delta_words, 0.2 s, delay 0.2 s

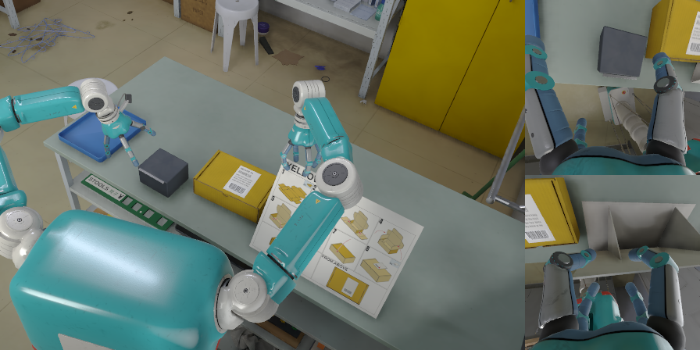R 196 1007 974, 3 96 -28, 25 -28 -93, 63, tips 0 -38 123, 38 0 123, 0 38 123, -38 0 123. L -302 1075 1086, 32 94 14, 87 -35 36, 126, tips 0 73 123, 96 0 109, 0 -73 123, -96 0 108. Base. Camera 2072, 6 73 68, 100 -9 0

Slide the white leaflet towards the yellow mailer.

R left 4 up 40 near 6 tipaway 0 open 59t500469501i533500500m500532500r468500500 L right 0t500500500i500500500m500500500r500500500 B500500500
